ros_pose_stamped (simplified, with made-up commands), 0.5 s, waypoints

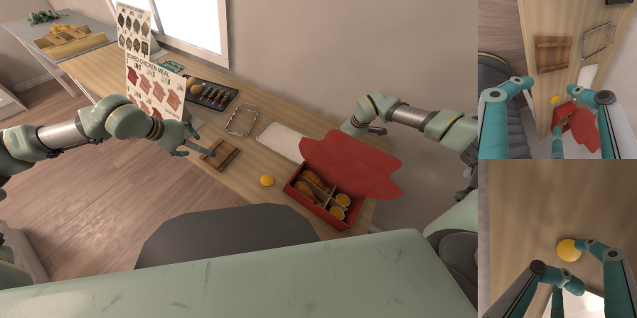R 504 -533 60, 13 -20 -97, -50 83 -24, 60, tips 0 29 102, 34 20 147, -40 23 147. L 470 88 190, 29 -50 -82, 91 -12 39, 88, tips 0 25 147, 44 -25 147, -70 -41 146. Base. Head -8 56. Camera 96 -11 631, 55 -7 -83, -13 -99 0
right_pose: {position: {x: 0.5037, y: -0.5329, z: 0.0602}, orientation: {x: -0.265, y: 0.957, z: -0.114, w: 0.038}}
right_gripper: {position: 0.0601}
right_thumb: {thumb_x: 0.0000, thumb_y: 0.0285, thumb_z: 0.1018}
right_index: {index_x: 0.0343, index_y: 0.0196, index_z: 0.1468}
right_middle: {middle_x: -0.0398, middle_y: 0.0232, middle_z: 0.1471}
left_pose: {position: {x: 0.4701, y: 0.0880, z: 0.1897}, orientation: {x: 0.749, y: 0.591, z: -0.043, w: 0.297}}
left_gripper: {position: 0.0883}
left_thumb: {thumb_x: 0.0000, thumb_y: 0.0251, thumb_z: 0.1471}
left_index: {index_x: 0.0435, index_y: -0.0248, index_z: 0.1467}
left_middle: {middle_x: -0.0704, middle_y: -0.0406, middle_z: 0.1465}
base: {forward: 0.0000, left: 0.0000, turn_left: 0.000}
head: {pan: -0.131, tilt: 0.974}

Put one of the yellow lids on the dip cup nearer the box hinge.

right_pose: {position: {x: 0.5036, y: -0.5327, z: 0.0205}, orientation: {x: -0.260, y: 0.958, z: -0.115, w: 0.039}}
right_gripper: {position: 0.0603}
right_thumb: {thumb_x: 0.0000, thumb_y: 0.0277, thumb_z: 0.1020}
right_index: {index_x: 0.0336, index_y: 0.0190, index_z: 0.1475}
right_middle: {middle_x: -0.0392, middle_y: 0.0227, middle_z: 0.1472}
left_pose: {position: {x: 0.4701, y: 0.0881, z: 0.1897}, orientation: {x: 0.748, y: 0.592, z: -0.044, w: 0.297}}
left_gripper: {position: 0.0890}
left_thumb: {thumb_x: 0.0000, thumb_y: 0.0250, thumb_z: 0.1474}
left_index: {index_x: 0.0444, index_y: -0.0243, index_z: 0.1467}
left_middle: {middle_x: -0.0706, middle_y: -0.0406, middle_z: 0.1464}
base: {forward: -0.0001, left: 0.0000, turn_left: 0.001}
head: {pan: -0.129, tilt: 0.973}
